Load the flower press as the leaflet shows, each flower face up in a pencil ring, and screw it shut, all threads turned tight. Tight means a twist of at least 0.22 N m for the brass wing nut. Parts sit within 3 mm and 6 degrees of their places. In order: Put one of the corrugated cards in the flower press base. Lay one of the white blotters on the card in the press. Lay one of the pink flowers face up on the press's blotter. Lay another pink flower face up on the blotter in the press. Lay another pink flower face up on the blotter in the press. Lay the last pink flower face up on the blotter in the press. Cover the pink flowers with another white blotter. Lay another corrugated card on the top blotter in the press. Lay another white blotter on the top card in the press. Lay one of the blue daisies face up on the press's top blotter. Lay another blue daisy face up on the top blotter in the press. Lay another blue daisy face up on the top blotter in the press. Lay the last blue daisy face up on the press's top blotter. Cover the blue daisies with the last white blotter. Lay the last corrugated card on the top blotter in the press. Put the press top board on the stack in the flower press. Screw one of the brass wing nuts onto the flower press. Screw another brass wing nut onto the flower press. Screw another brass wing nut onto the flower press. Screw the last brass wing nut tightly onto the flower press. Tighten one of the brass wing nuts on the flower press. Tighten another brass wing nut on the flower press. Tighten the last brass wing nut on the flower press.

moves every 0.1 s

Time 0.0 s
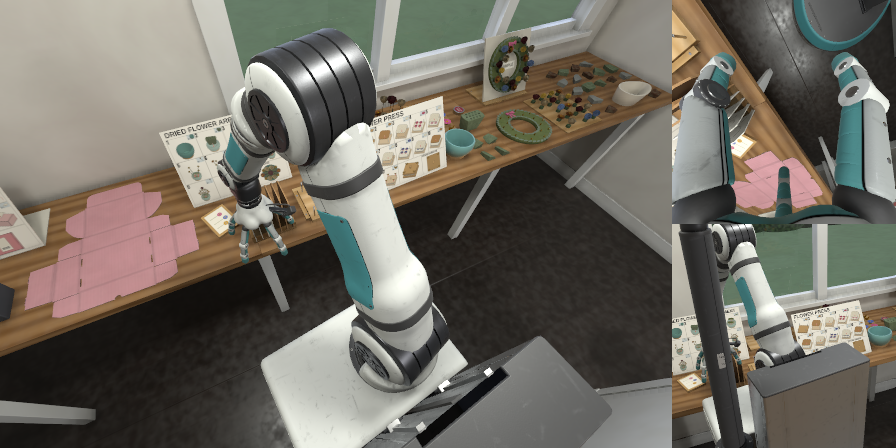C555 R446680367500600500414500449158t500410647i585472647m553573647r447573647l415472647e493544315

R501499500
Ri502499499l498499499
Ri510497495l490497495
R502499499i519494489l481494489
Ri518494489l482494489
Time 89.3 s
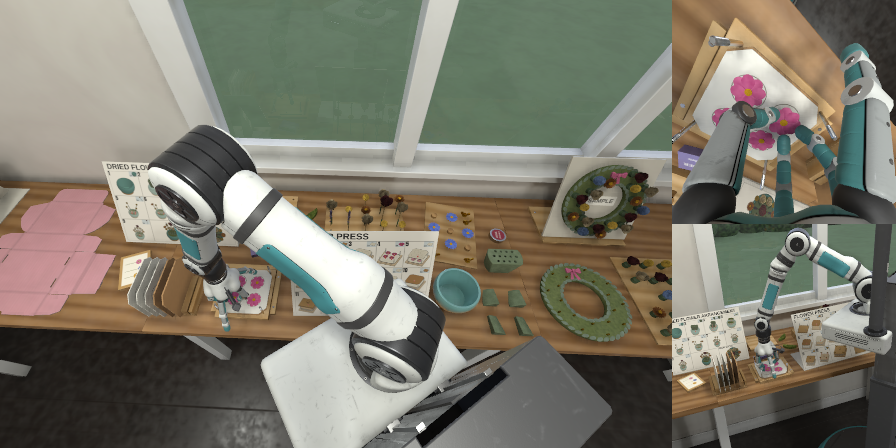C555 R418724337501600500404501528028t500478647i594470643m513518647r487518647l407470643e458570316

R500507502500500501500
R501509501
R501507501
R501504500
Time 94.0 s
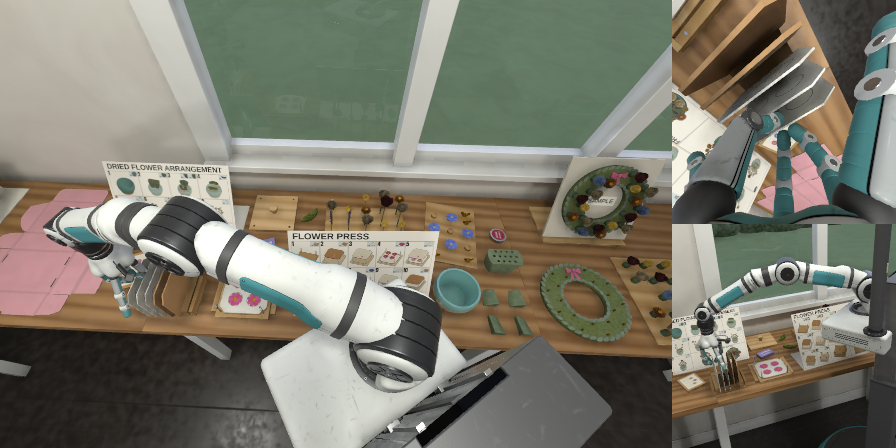C555 R354699342500600500400500503009t500488647i613463629m507510647r492510647l389464631e443597311

Rt500505500m496495500r504495500
R502498500t500505500m495494502r505494502
R502496500t500501499
R502485500t500506496i498501502m495494494r505495494l500500499
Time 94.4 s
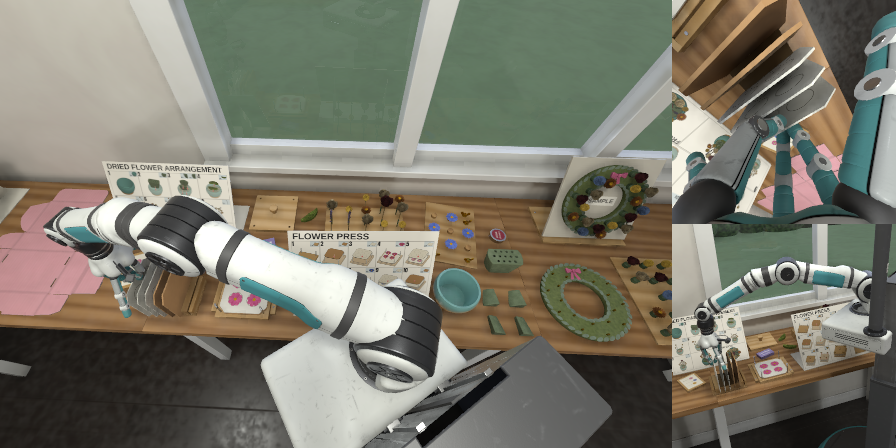C555 R354699342500600500400500503003t500492648i613463629m507508651r493508651l388464630e443596311

R502471499t500511492i494502505m492490489r508491489l503501503
R501458499498498501500t500516490i494502505m490489487r510490487l506502505
R500451498495496503500t500514491i494502505r509490489l506502505
R498444498493492505500t500512493i494502505m490487490r510488490l506502505
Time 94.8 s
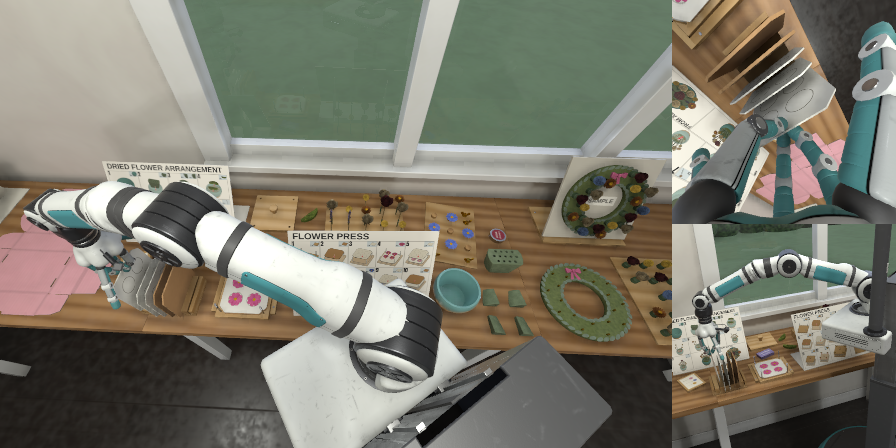C555 R353683342497600497400497501000t500494645i607465634m506507648r494507647l394466635e446588310

R499440496494487506500i494502505l506502505
R504441493502484503500i494502504
R512447490511484499500i494502504
R518462487517486494500i494502504
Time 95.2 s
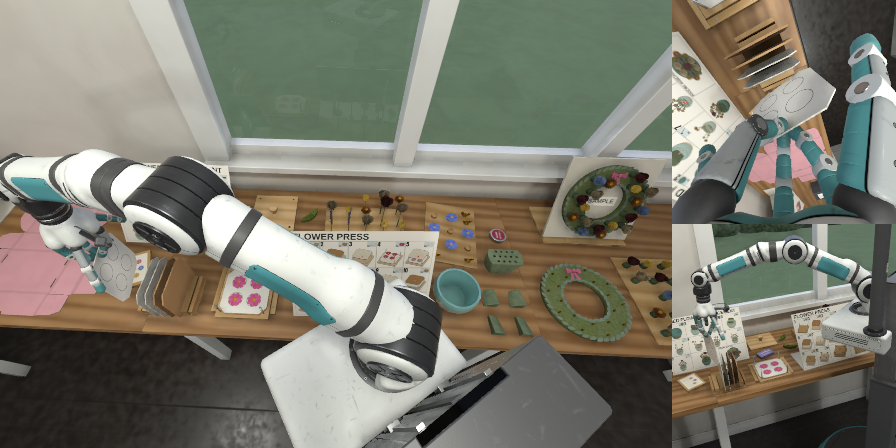C555 R354659339494600498402494479000t500494645i600468639m506507648r494508647l400467640e453573307

R523477486521487490500i493502504
R526490486522488488500i493502504
R529498486522488487500
R531506485521488486500i496501502
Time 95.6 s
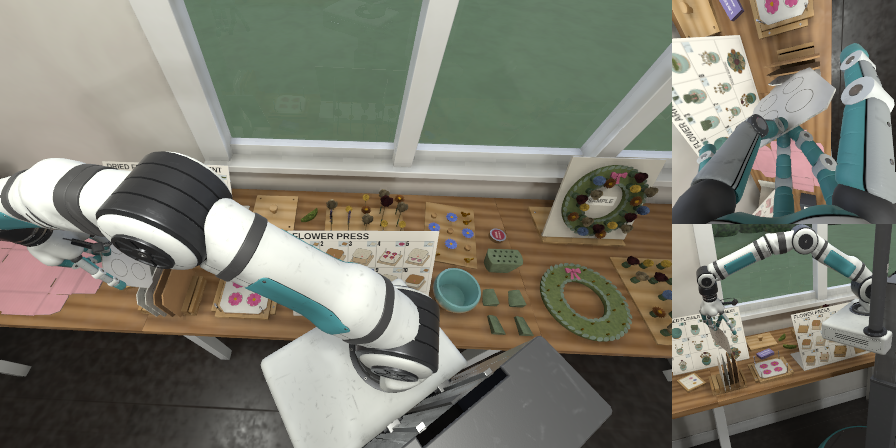C555 R365653335507595529409518462000t500494645i593470644m506507648r494508647l400468640e457563296

R532511484520488485500
R535517483519487484500
R537522483518486483500i498501501m490487490
R540527484516486482500
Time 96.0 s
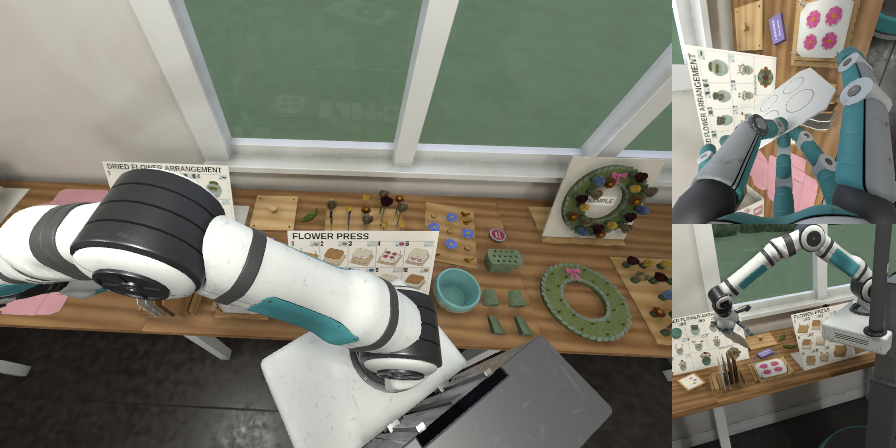C555 R378658329518583553423545456000t500494645i590470645m506507648r494508647l400468640e458561287

R543531485514486481500
R547535487511485480500
R548539488510485480500
R548542491509485481500
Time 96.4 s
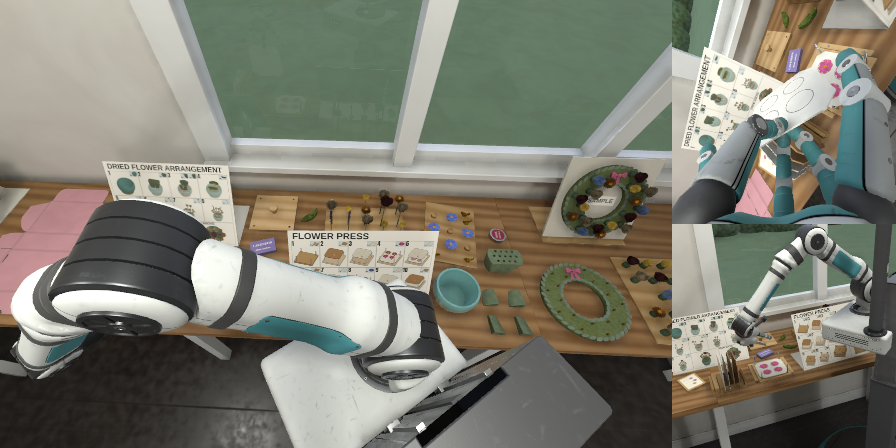C555 R399674323525562575455575452000t500495645i589471645m506507648r494508647l400468640e456563279

R547544493508484483500
R545545495509483485500
R541546496511481487500
R535544497512482490500
